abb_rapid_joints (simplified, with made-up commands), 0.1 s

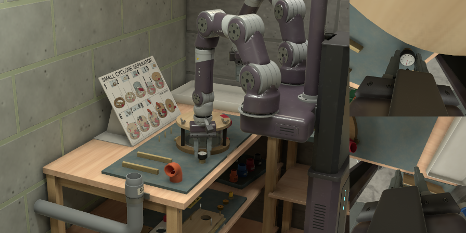R joints 36 17 28 99 -1 35 -64, 363 -408 216, 0 -1 -100, 48 -88 1, 30. L joints -26 27 51 99 3 2 -38, 313 67 47, 0 0 -100, -87 -50 0, 35. Torso joints 799. Base. Camera -494 1801 876, 44 -83 -34, -88 -47 0
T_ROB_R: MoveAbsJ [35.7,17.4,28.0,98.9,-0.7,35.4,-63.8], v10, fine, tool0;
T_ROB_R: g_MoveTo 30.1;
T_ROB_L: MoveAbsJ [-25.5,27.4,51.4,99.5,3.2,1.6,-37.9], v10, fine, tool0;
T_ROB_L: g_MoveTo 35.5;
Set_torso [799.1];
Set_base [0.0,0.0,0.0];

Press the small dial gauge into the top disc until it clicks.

T_ROB_R: MoveAbsJ [35.7,17.3,28.0,99.0,-0.7,35.4,-63.9], v10, fine, tool0;
T_ROB_L: MoveAbsJ [-25.9,22.5,49.0,103.6,0.8,4.9,-35.0], v200, fine, tool0;
T_ROB_L: g_MoveTo 25.7;
Set_base [-0.1,0.1,0.0];
